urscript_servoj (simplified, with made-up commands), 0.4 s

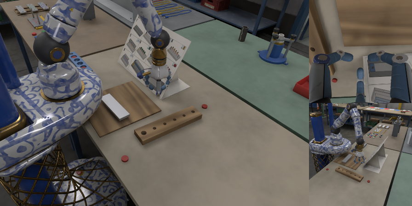R joints 10 34 -21 122 27 28 -98, 400 -182 72, 1 1 -100, 71 71 1, 39, tips 0 -28 132, 24 14 132, -24 14 133. Torso joints 576. Base. Camera -237 -722 707, 58 50 -64, 68 -73 3
servoj([0.1828, 0.6013, -0.3686, 2.1274, 0.4715, 0.4873, -1.7017])
rq_move(185)
set_thumb([0.000, -0.028, 0.132])
set_index([0.024, 0.014, 0.132])
set_middle([-0.024, 0.014, 0.133])
set_torso([0.576])
set_base([0.000, 0.000, 0.0000])

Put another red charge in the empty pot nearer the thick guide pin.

servoj([0.3275, 0.7708, -0.3927, 1.8055, 0.4658, 0.6435, -1.7834])
rq_move(186)
set_thumb([0.000, -0.027, 0.132])
set_base([0.000, 0.000, 0.0001])
